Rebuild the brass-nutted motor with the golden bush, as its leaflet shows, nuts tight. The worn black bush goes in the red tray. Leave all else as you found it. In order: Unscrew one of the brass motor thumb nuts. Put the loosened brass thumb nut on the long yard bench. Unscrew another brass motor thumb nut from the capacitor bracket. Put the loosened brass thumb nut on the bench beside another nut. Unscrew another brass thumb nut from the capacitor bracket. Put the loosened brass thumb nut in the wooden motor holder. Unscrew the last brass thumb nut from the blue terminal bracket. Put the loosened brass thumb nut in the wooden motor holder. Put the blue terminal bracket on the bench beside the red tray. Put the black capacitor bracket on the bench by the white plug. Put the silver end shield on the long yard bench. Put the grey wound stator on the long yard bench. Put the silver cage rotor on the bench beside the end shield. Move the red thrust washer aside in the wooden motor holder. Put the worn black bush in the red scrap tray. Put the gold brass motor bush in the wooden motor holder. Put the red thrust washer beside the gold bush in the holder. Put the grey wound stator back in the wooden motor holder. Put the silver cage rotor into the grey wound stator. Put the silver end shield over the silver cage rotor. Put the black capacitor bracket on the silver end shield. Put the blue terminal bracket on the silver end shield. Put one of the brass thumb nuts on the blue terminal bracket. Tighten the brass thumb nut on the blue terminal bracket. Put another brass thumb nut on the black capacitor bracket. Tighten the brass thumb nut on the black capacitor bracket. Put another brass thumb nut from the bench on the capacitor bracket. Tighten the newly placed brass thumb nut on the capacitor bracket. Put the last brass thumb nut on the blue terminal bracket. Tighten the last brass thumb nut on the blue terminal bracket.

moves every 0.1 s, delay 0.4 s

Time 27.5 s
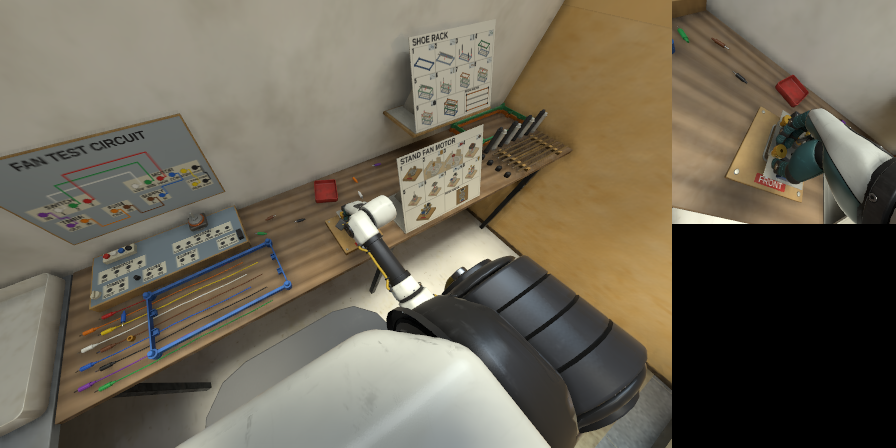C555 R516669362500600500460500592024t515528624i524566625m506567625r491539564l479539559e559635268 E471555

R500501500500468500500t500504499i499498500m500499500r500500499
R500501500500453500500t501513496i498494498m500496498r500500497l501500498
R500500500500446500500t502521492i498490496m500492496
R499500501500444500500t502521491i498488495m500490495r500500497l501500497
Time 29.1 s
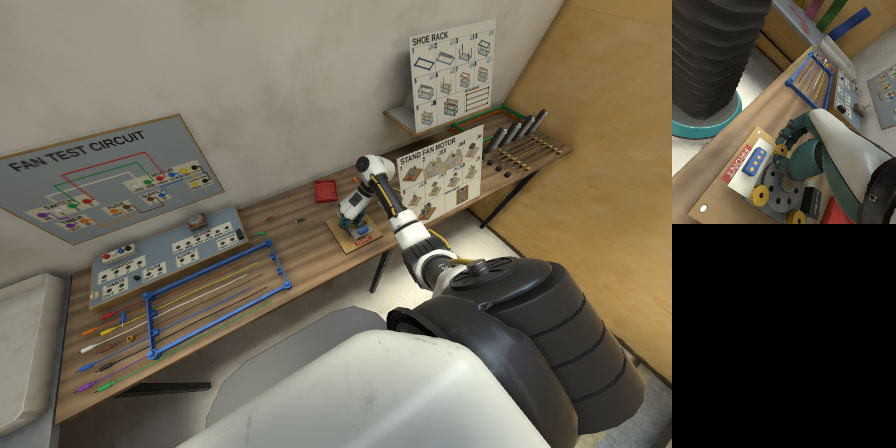C555 R516669362500600500419500441012t516534623i524562625m505561624r490541557l478541552e554622304 E471555

R500498499500526499500t500498500i500503500m500503500
R500498499501547499500i500503500
R500499498500558500500m500501500
R499499498500558501500
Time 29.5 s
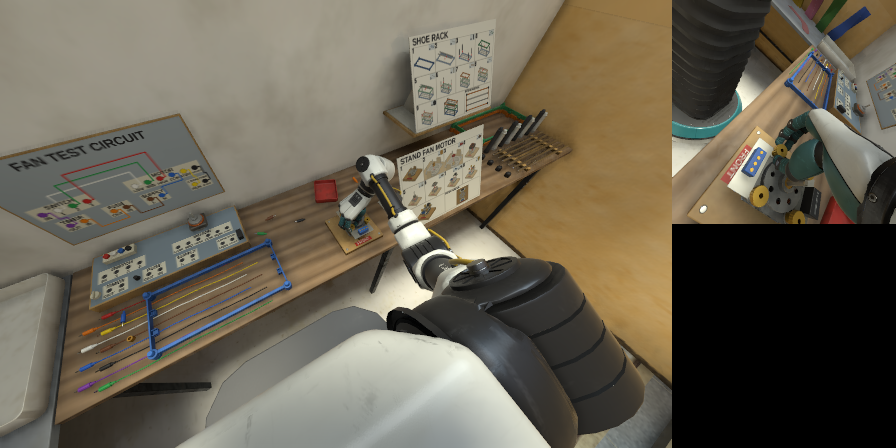C555 R516669362500600500418500442014t515533624i524562625m505562624r490541557l478541551e554622304 E471555

R499501498501557501500
R498502498501556500500t500498500r500499501l501500501
R498503498501556500500r500500502
R498503499501555500500r500500502l500500502
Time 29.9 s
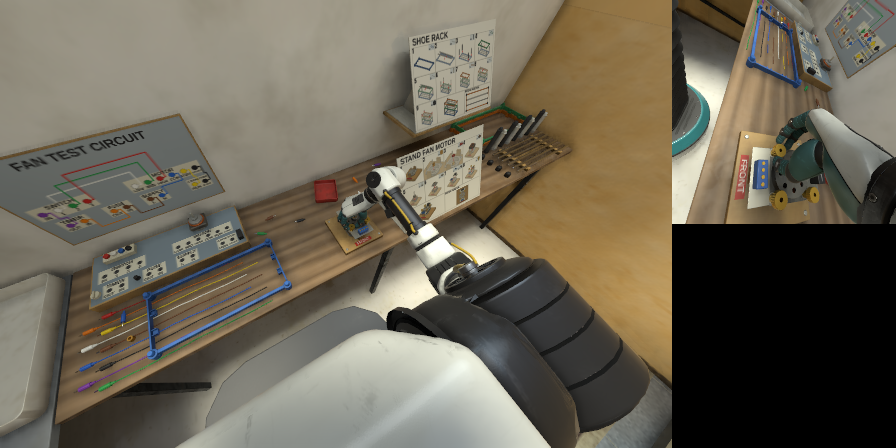C555 R516668363501600499400501510018t515531624i524565625m505564624r490541557l478540552e571624290 E471555

R499503499501551499500
R499502500501534499500t500499500i500501500m501501500r500500502l500500502
R500502499500515499500m501502501r500499504l500500502
Rt500499501r500499505
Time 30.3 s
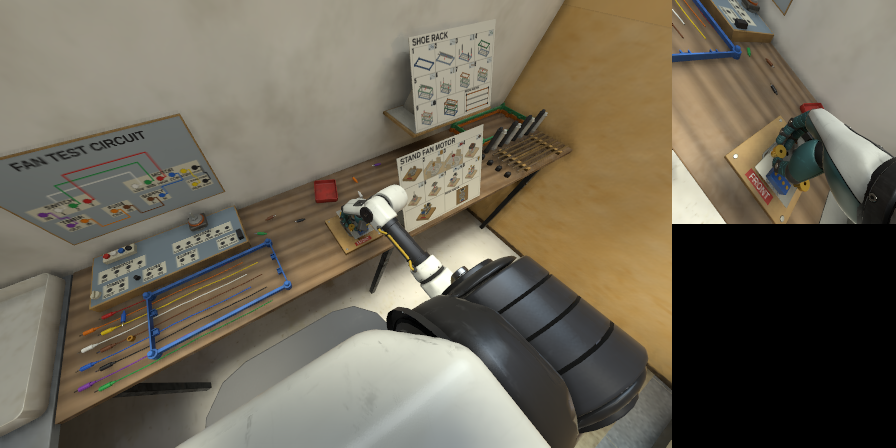C555 R516668362499600499428500569020t515529624i524565625m505564624r490541559l479540553e571629278 E471555

Rt500499501l500500502
hold
Rr500500502l500500502
Rt500504500i500497501m500496500l501499503
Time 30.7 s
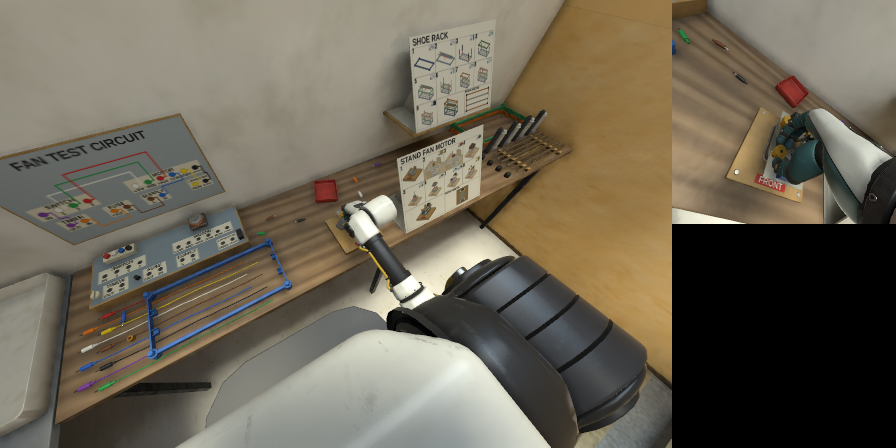C555 R516669362499600500460500592022t515529624i524566625m506565625r491540562l478540556e559635269 E471555

R499501500
R499501500500496500500i500496500
R499501500500478500500t501510497i499496498m500496498r500500499l500500499
R500501500500459500500t502515495i499494497m500494497r500500497l500500497
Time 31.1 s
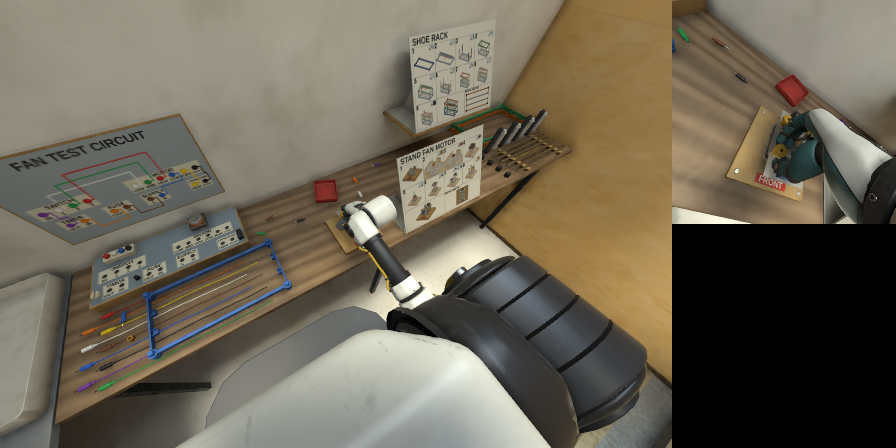C555 R516669362500600500460500592023t515528625i524566625m506566625r491540566l478540558e559635268 E471555

R500501500500449500500t501511497i499497499m500496498l501500497
R500500501500445500500t500512496i499494499m500494498r500500497
R499500501500444501500t500520493i498490497m500490496r500500497l501501498
R499500500500444501500t501523491i498488496m500489495l500500498
